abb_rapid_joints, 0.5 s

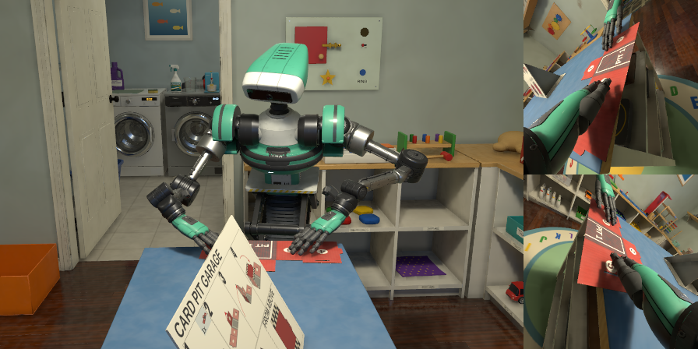R joints 57 22 -16 74 -113 88 120, 620 -173 738, 3 11 -99, 27 96 12, 28, tips 55 104 74, 26 141 100, 8 153 103, -18 145 98, -39 121 88. L joints 56 65 -52 113 73 -45 -7, 531 167 737, 8 -8 -99, -68 72 -11, 30, tips 55 -104 75, 27 -144 97, 5 -154 101, -18 -145 98, -39 -121 88. Torso joints 127. Camera 1973 234 1366, -95 -16 -26, -16 99 0
T_ROB_R: MoveAbsJ [56.7,22.1,-16.3,73.6,-112.7,87.9,120.2], vmax, fine, tool0;
T_ROB_R: g_MoveTo 28.2;
T_ROB_R: Set_thumb [55.5,103.9,74.4];
T_ROB_R: Set_index [26.3,141.3,99.6];
T_ROB_R: Set_middle [7.6,152.9,102.7];
T_ROB_R: Set_ring [-17.7,144.5,97.7];
T_ROB_R: Set_little [-39.1,120.7,88.1];
T_ROB_L: MoveAbsJ [56.3,64.7,-52.4,113.1,73.4,-45.5,-6.7], vmax, fine, tool0;
T_ROB_L: g_MoveTo 30.4;
T_ROB_L: Set_thumb [55.3,-103.7,74.6];
T_ROB_L: Set_index [27.0,-143.7,96.7];
T_ROB_L: Set_middle [4.8,-154.5,100.7];
T_ROB_L: Set_ring [-17.9,-144.5,97.7];
T_ROB_L: Set_little [-39.1,-121.0,87.8];
Set_torso [127.3];

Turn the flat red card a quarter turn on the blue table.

T_ROB_R: MoveAbsJ [59.1,20.7,-18.5,71.3,-114.6,87.8,121.2], vmax, fine, tool0;
T_ROB_R: g_MoveTo 24.9;
T_ROB_R: Set_thumb [55.3,104.5,74.5];
T_ROB_R: Set_index [27.2,142.8,97.0];
T_ROB_R: Set_middle [-1.3,144.6,110.8];
T_ROB_R: Set_ring [-17.9,145.2,97.4];
T_ROB_R: Set_little [-39.5,122.8,85.0];
T_ROB_L: MoveAbsJ [56.2,66.4,-52.2,113.6,76.1,-46.8,-8.5], vmax, fine, tool0;
T_ROB_L: g_MoveTo 15.0;
T_ROB_L: Set_thumb [55.4,-103.7,74.7];
T_ROB_L: Set_index [26.2,-143.6,96.8];
T_ROB_L: Set_middle [5.8,-144.1,110.9];
T_ROB_L: Set_ring [-18.1,-145.1,97.2];
T_ROB_L: Set_little [-39.6,-123.0,84.8];
